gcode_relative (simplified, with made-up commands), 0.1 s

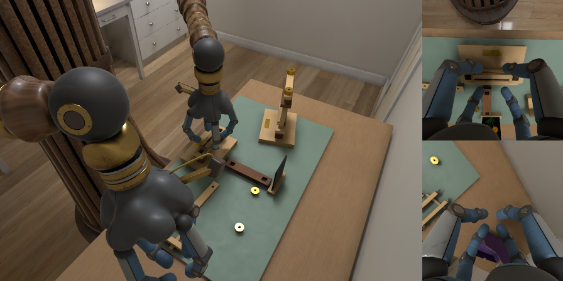R 593 -448 269, 35 -14 -92, -9 -99 12, 31, tips 0 -26 177, 24 0 176, 0 24 176, -24 0 176. L 454 -2 92, 1 0 -100, -59 81 -1, 63, tips 0 41 179, 41 0 178, 0 -41 179, -41 -1 179. Base. Camera 714 -577 720, -29 64 -72, 92 40 -2

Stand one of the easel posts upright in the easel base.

T1 G91 G1 X-10.4 Y10.3 Z-14.2 A-0.9 B0.8 C3.3 S32.3
T1 M100 (thumb) 0.0 -6.9 3.1
T1 M100 (index) 10.8 0.0 4.6
T1 M100 (middle) 0.0 10.8 4.6
T1 M100 (ring) -10.8 0.0 4.6
T2 G91 G1 X5.8 Y7.1 Z11.0 A-0.3 B-0.7 C0.0 S63.3
